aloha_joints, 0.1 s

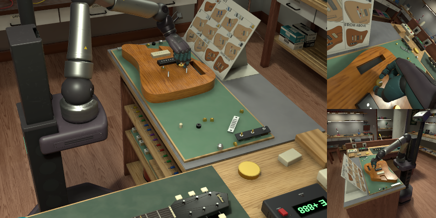R joints -62 34 -50 91 -14 61 88, 536 115 928, 0 -1 -100, 44 -90 1, 12, tips 19 29 124, 16 67 125, 7 45 63, -10 43 56, -22 42 50. Torso joints 558. Base. Camera -184 -1321 1831, 33 74 -58, 92 -39 2
[-1.089, 0.588, -0.873, 1.589, -0.238, 1.072, 1.543, 0.12, 0.019, 0.029, 0.124, 0.016, 0.067, 0.125, 0.007, 0.045, 0.063, -0.010, 0.043, 0.056, -0.022, 0.042, 0.050, 0.558, 0.000, 0.000, 0.000]

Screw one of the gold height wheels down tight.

[-1.097, 0.575, -0.871, 1.607, -0.253, 1.043, 1.526, 0.13, 0.018, 0.028, 0.124, 0.016, 0.065, 0.125, 0.007, 0.045, 0.063, -0.011, 0.044, 0.055, -0.021, 0.041, 0.051, 0.558, 0.000, 0.000, 0.000]
